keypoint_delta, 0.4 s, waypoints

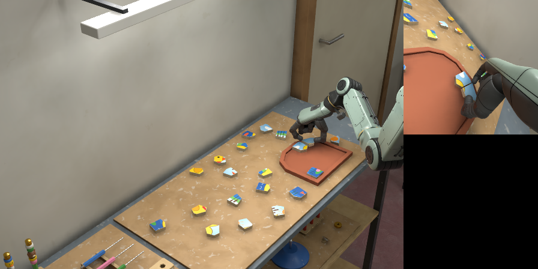R 371 1191 1783, 0 100 0, -95 0 30, 24, tips 22 27 129, 22 85 131, 8 55 76, -14 51 67. Base. Camera 1227, -1 54 84, 100 2 0

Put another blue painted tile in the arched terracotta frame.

R495505502485500505514500496t500505498i501493498m500500500r500500500 B500500500
